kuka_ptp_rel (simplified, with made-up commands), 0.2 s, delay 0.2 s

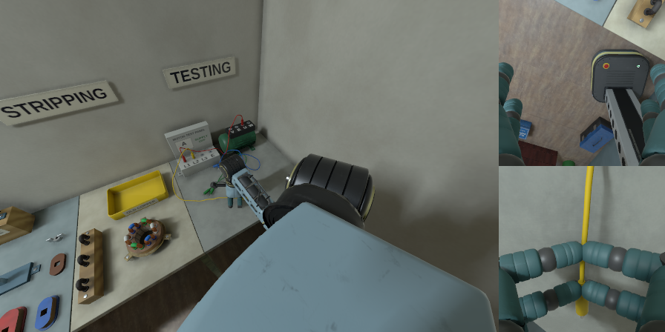R joints -9 0 18 116 3 -107 38, 341 -336 20, 0 0 -100, 57 -82 0, 0, tips 19 -5 108, 19 7 108, -19 7 108, -19 -8 108. L joints 95 64 -86 101 -86 98 -53, 474 309 291, 0 0 -100, 0 -100 0, 112, tips 19 66 131, 19 -66 131, -19 -66 131, -19 66 131. Torso joints 786. Base. Head -57 49. Camera 95 -64 663, 36 -55 -76, -84 -55 0

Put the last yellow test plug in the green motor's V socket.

R: PTP_REL {A1 0.12, A2 0.04, A3 0.03, A4 0.21, A5 0.02, A6 -0.34, A7 -0.01}
